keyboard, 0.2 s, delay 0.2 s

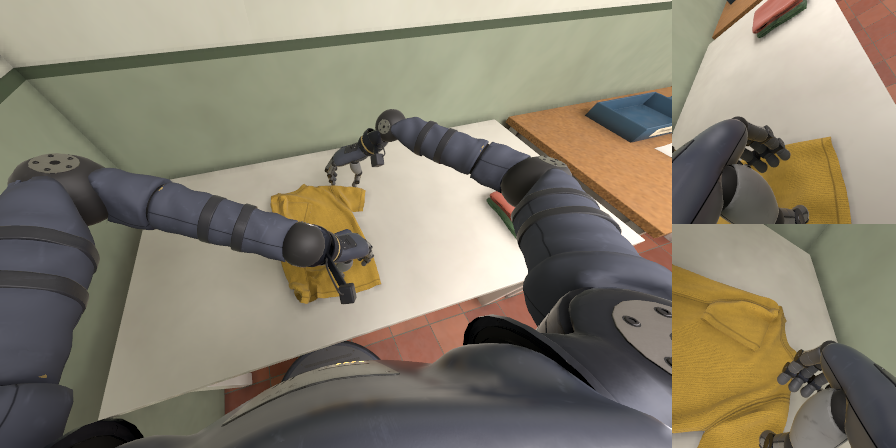R 25 505 509, -1 100 0, -98 -1 19, 51, tips 15 14 124, 21 79 125, 3 80 125, -13 80 121, -28 82 109. L 40 513 224, 0 100 -1, -82 -1 -57, 51, tips 15 -15 124, 21 -80 125, 4 -81 125, -13 -82 122, -28 -83 110. Base. Head -13 55. Camera 597, 0 82 57, 100 0 0

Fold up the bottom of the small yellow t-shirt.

R> d7 f1 w1 L> d4 w1 z2 index 0 -1 0
